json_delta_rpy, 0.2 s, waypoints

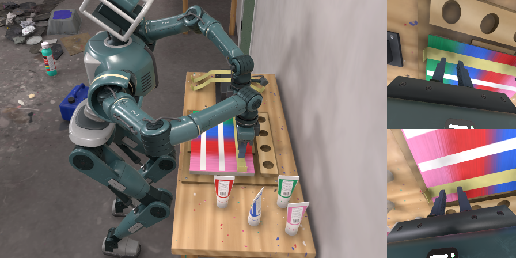R 474 -325 66, -3 -1 -100, -1 100 -1, 26. L 471 -131 66, 1 0 -100, 1 -100 0, 26. Base. Camera 345 -1282 957, -2 77 -64, 100 4 1

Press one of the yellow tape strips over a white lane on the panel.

{"right": {"position": {"x": -0.6, "y": 5.7, "z": -22.6}, "rotation": {"roll": 0.4, "pitch": -1.1, "yaw": -0.1}}, "left": {"position": {"x": 0.7, "y": -5.8, "z": -22.6}, "rotation": {"roll": -0.1, "pitch": -0.3, "yaw": 0.1}}, "base": {"forward": -0.1, "left": -0.1, "turn_left": 0.0}}
